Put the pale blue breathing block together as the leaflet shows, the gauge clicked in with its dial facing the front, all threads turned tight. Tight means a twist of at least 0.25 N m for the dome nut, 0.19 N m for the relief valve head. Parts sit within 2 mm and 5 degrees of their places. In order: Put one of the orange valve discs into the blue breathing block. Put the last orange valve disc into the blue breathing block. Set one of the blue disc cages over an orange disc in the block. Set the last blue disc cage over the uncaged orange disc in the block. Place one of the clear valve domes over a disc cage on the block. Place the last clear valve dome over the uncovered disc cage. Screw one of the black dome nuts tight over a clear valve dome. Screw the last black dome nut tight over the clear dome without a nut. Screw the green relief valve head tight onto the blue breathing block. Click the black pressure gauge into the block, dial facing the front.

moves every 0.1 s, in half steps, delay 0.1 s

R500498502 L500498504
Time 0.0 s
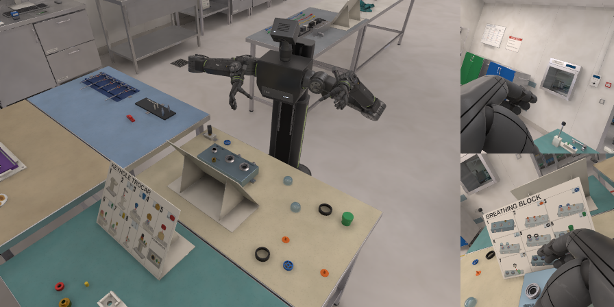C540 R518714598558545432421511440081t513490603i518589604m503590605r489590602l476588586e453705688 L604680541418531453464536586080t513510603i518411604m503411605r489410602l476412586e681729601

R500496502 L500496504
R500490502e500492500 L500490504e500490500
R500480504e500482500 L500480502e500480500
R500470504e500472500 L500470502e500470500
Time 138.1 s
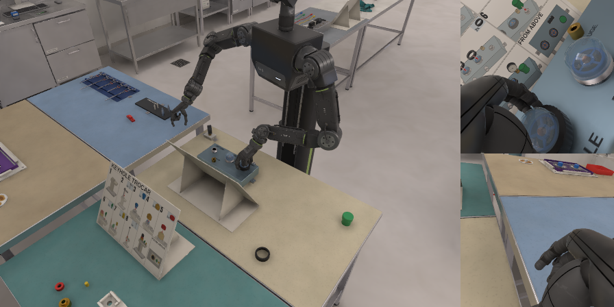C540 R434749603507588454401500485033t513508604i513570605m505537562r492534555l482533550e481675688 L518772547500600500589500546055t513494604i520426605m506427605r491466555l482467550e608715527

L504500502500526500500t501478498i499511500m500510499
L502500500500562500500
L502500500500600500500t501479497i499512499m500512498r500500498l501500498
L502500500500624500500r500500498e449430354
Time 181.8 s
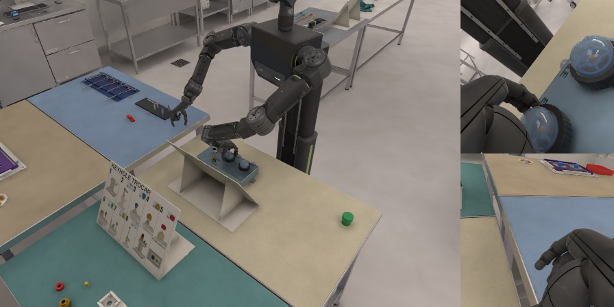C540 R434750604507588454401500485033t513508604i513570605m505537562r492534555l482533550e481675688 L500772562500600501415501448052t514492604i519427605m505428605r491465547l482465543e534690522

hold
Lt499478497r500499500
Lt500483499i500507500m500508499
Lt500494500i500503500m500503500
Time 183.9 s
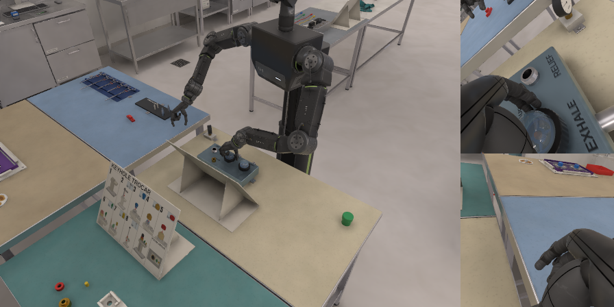C540 R435749603507588454401500485033t513508604i513570605m505537562r492534555l482533550e481675688 L500772563502600501591498458065t512500604i519422606m506422606r492466555l482467550e574705505

L502500496496374502500e561566637
L502500496496374502500
L504498498496376502500
L504498500496380502500e498524655
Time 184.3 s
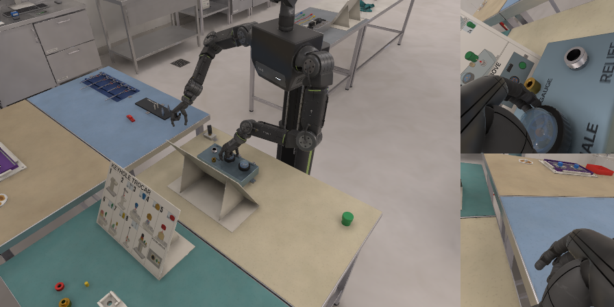C540 R434749603507588454401500485033t513508604i513570605m505537562r492534555l482533550e481675688 L500772562501600502594498533065t512500604i519422606m506422606r492466555l482467550e587718528

L504498500496414500500e493512621
hold
L504498500
L504498500498496500500
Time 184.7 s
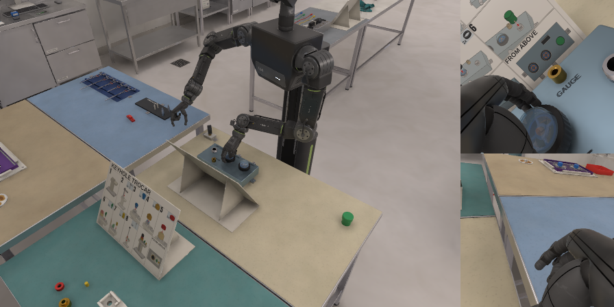C540 R434749604507588454401500485033t513508604i513570605m505537562r492534555l482533550e481675688 L500772562501600501569499572065t512500604i519422606m506422606r492466555l482467550e587721549

hold
hold
Lt500497500i500501500m500502500
L502500500t500495500i500504500m500505500e505500512
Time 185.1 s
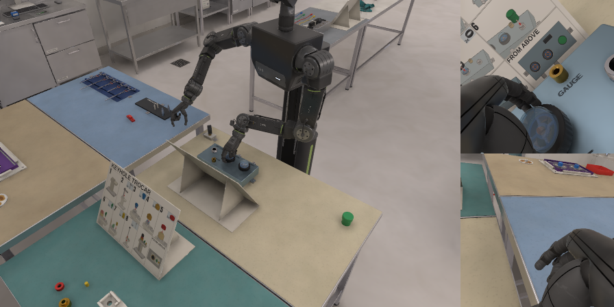C540 R434749603507588454401500485033t513508604i513570605m505537562r492534555l482533550e481675688 L500772562501600500568499573065t512499604i519422606m506422606r492466555l482467550e587721550

L502500498500502502500t500495500e508500517
Lt500495500i500504500m500505500e508498519
Lt500495500i500504500m500499500
L504498500500504500500t500500501i500504500
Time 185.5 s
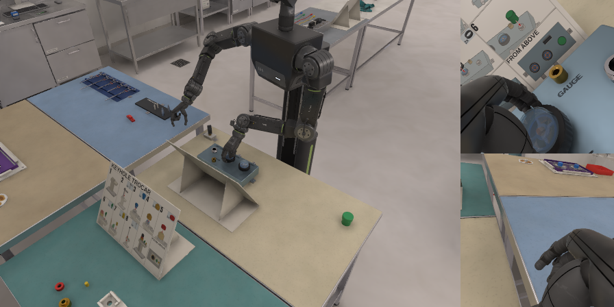C540 R434749603507588454401500485033t513508604i513570605m505537562r492534555l482533550e481675688 L500772562500600500569500572056t513495604i519426606m506426606r492466555l482467550e588721552

L502498500500512500500t500496500i500501500m500503499
L502498500500526500500t500488499i500505500m500508499r500500498l500500499
L502500500500562500500t501480498i500509500m499511499l501500498
L502500500500598500500t501479498i500510500m500510499r500500497
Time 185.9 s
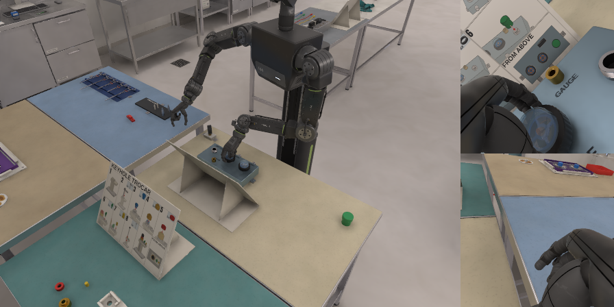C540 R434749603507588454401500485033t513508604i513570605m505537562r492534555l482533550e481675688 L500772562501600500577499564053t513493605i520427605m505427605r492466554l482467549e589721551

L504500498502622502500t501478497i499511499m500512498l501500498e503480351
L504500498502632502500r500500498l500500498
L502500500502634500500r500500498l500500498
L502498500502634500500r500500498l500500498
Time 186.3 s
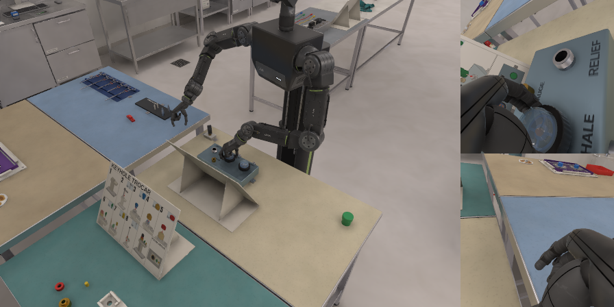C540 R435749603507588454401500485033t513508604i513570605m505537562r492534555l482533550e481675688 L500772562500600499600500495052t513492605i519428605m505428605r492466552l482467547e589718528

L504498500504634500500
L504498498504634500500i500508500m501510499r500500498l500499498
L503500494502632498500
L501500494502630498500
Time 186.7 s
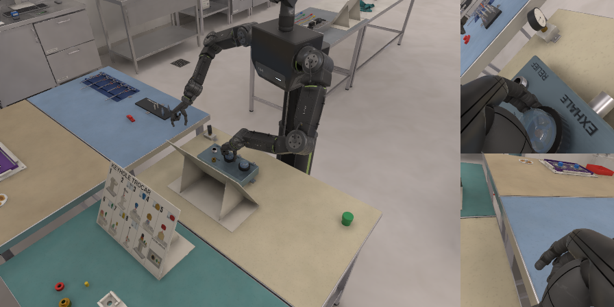C540 R434749603507589454401500485033t513508604i513570605m505537562r492534555l482533550e481675688 L500772562500600499563499422052t511493604i519429605m505428605r492466550l482467544e572704504

L500498496502632498500r500499498l500499499
L500498498504634498500
L502498500504636498500
L502498500504634498500e401480583
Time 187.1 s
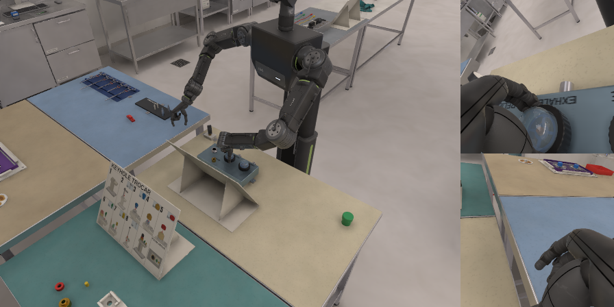C540 R434749604507588454401500485033t513508604i513570605m505537562r492534555l482533550e481675688 L500772562500600499486499401052t513492605i520428605m506427605r492465548l482465543e552694504

L502498502502634498500i499510500r499499499
L502498502500626500500
L502498502500588500500e444482569
L502498500498546498500
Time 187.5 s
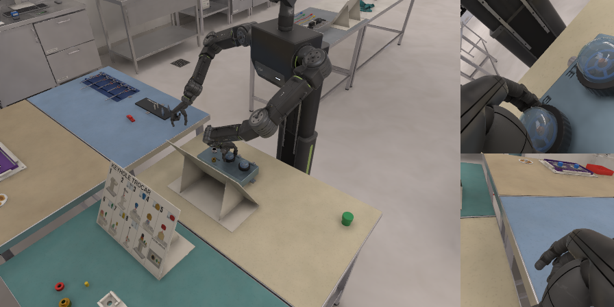C540 R434750603507588454401500485033t513508604i513570605m505537562r492534555l482533550e481675688 L500772562500600501420500440052t514492605i520428606m506428605r491465547l482465543e537691519

L504498500
hold
L504498500500500500500
hold
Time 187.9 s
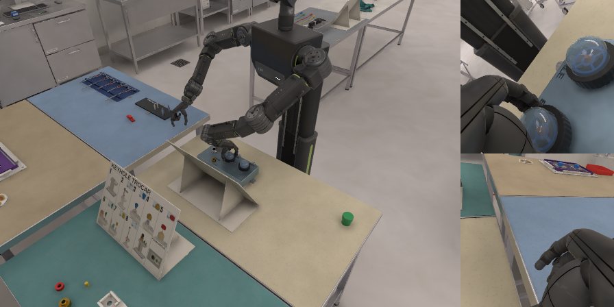C540 R434749603507588454401500485033t513508604i513570605m505537562r492534555l482533550e481675688 L500772562501600500413500451052t514492605i520428606m506428605r491465547l482465543e533689524

Lt499484499i499508500m500508499r500499500
Lt500494500i500503500m500503500r500499500
Lt500501500i500499500m500499500r500501500
L504498502500498500500t500501500i500498500r500501500
L504498502500490500500t500501500i500498500m500498500
L504500502500456500500t500501500i500497500m500497500e517502468
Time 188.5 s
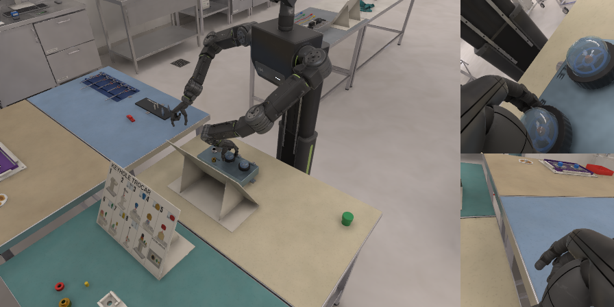C540 R434749603507588454401500485033t513508604i513570605m505537562r492534555l482533550e481675688 L500772562500600500413500450056t514495605i520426606m506426606r491465547l482465543e533689523

L504500500500418500500t500505500i500495500m500495500r500500501l500500501
L504500498500390500500t500505500i500497500m500497500l500501503e559508418
L504498498500380500500r500501505
L504498498500378500500t499500500r500501504l501501504
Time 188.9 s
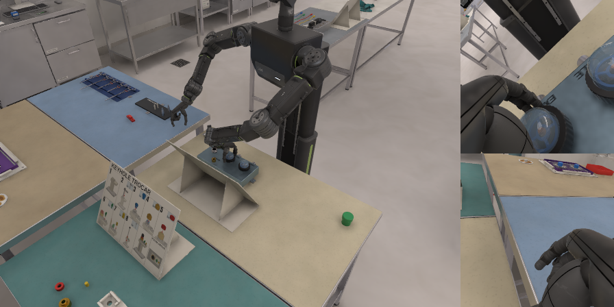C540 R434749603507588454401500485033t513508604i513570605m505537562r492534555l482533550e481675688 L500772562500600499441500419065t513499605i520422606m506422606r491465548l482466544e539690514

L504498500502378502500l501501503e576502431
L502498500500378502500r500500502l501501503
L502498500502382502500e566504454
L504496504504384502500r500500502
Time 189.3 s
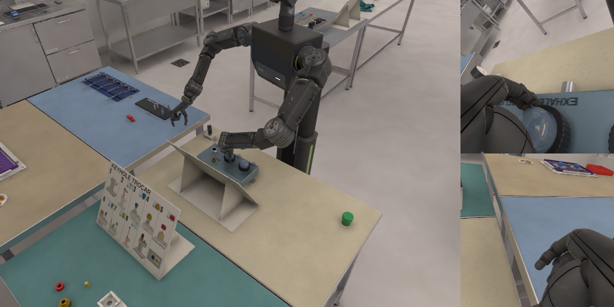C540 R434749603507588454401500485033t513508604i513570605m505537562r492534555l482533550e481675688 L500772562501600498513498401065t513500605i520422606m506422606r492466552l482467548e551690502

L505496506504384504500r500500502l500500501
L502494504502382504500
L500496500500378504500r500500501
L500498496498376504500
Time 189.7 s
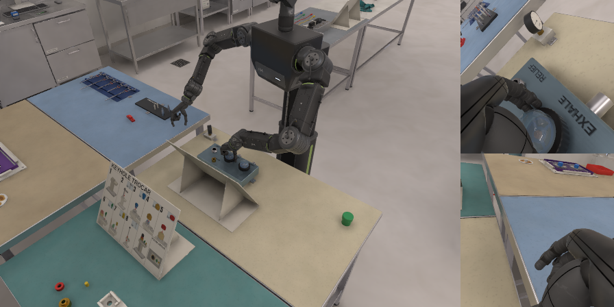C540 R434749603507588454401500485033t513508604i513570605m505537562r492534555l482533550e481675688 L501772563502600501574499433065t512500605i520422606m506422606r492466555l482468550e568700501

L501500494496374502500
L501500494496374502500
L502500496496376502500e537552645
L502500498496376500500
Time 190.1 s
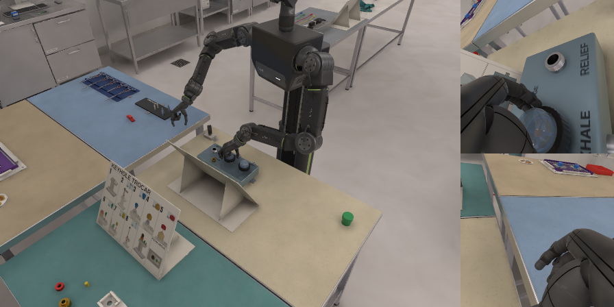C540 R434749603507588454401500485033t513508604i513570605m505537562r492534555l482533550e481675688 L500772563502600502600498503065t512500605i520422606m506422606r492466555l482468550e585716521

L504498500496378500500
L504498500496410500500
L504498500496452500500
hold
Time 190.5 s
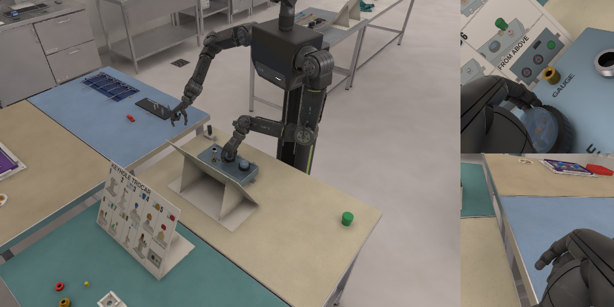C540 R434749603507588454401500485033t513508604i513570605m505537562r492534555l482533550e481675688 L500772562501600502574498568065t512500605i520422606m506422606r492466555l482468550e587721545

hold
hold
Lt500499500m500501500e505500514
Lt500496500i500503500m500505500
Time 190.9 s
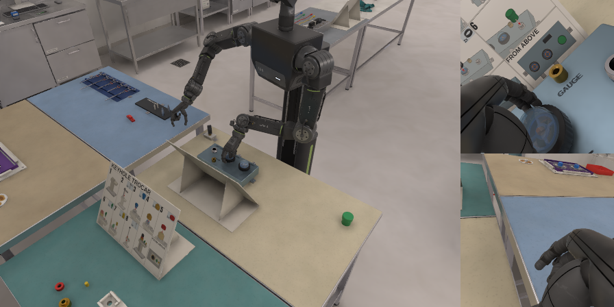C540 R434749603507588454401500485033t513508604i513570605m505537562r492534555l482533550e481675688 L500772562501600501569499573065t512500605i520422606m506422606r492466555l482468550e586721548

Lt500496500e508500521
L502498502500502500500t500496500i500503500m500505500
L504500500t500496500i500503500m500505500
L504500500500504502500t500496500i500503500m500500499
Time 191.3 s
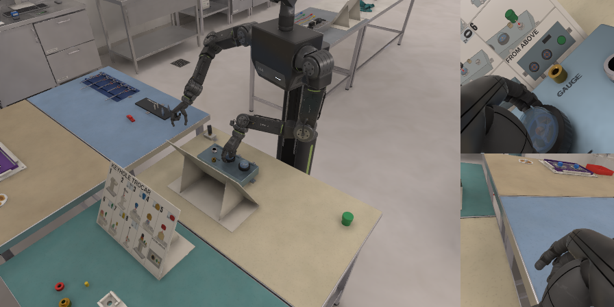C540 R434749603507588454401500485033t513508604i513570605m505537562r492534555l482533550e481675688 L500772562501600501569499573057t513496605i520425606m505426606r492466555l482468550e587721551

L504500500500510502500t500499500i500503500
L504498500500526500500t500497500i500500499m500502500
L502498500500562500500t500489500i500504500m500508500r500500499l500499499
L502500500500598500500t501482498i499509500m500511499r500500497l501500498
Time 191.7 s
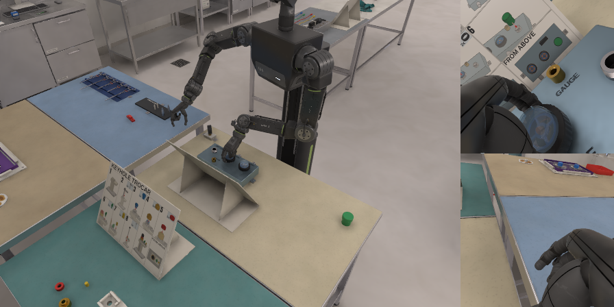C540 R434749603507588454401500485033t513508604i513570605m505537562r492534555l482533550e481675688 L500772562501600501574499568056t513494605i520426605m505426605r492466555l482468550e588721549

L502500500500622502500t501480498i499510500m500512498l501500498
L502498500502632502500t501479498i499511500m500513498l501500498e478460341
L502498500502634502500r500500498l500500498
L504498500502634500500t502479497r500500498l500500498
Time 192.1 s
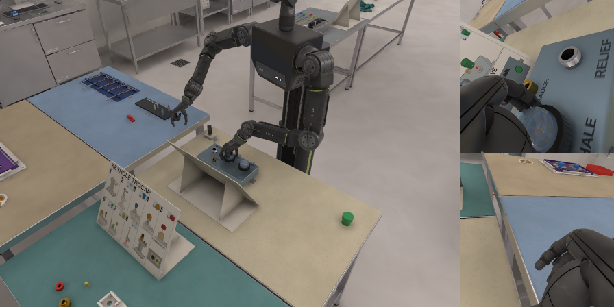C540 R435749603507588454401500485033t513508604i513570605m505537562r492534555l482533550e481675688 L500772562500600499600500506052t512493605i519428605m505428605r492466552l483467548e589718527

L504500500504634500500t503478497i500509499r500500498l500500498
L504500500504634498500
L504500496502632498500t505478497m501511498r500500498l500499498
L501500494502630498500
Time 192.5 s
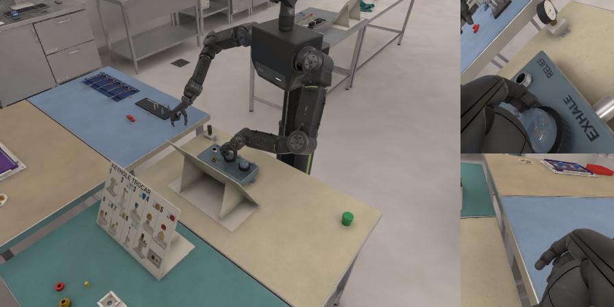C540 R434749603507589454401500485033t513508604i513570605m505537562r492534555l482533550e481675688 L500772563500600499571499429052t510494604i519429605m504429605r492466550l482467545e571703503

L502498496502632498500
L502498498504634498500t502479497r500499499l500499499
L502498500504634498500
L502498500504634498500e405484585
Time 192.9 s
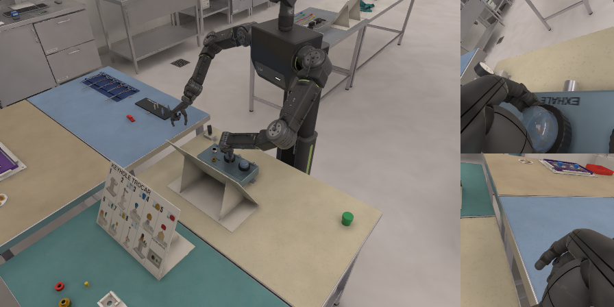C540 R434749604507588454401500485033t513508604i513570605m505537562r492534555l482533550e481675688 L500772562500600499497499400052t513492604i520428605m505428605r492466548l482466544e551693504

L502498502502634500500
L502498502500626500500r500499499
L502496500500588500500
hold
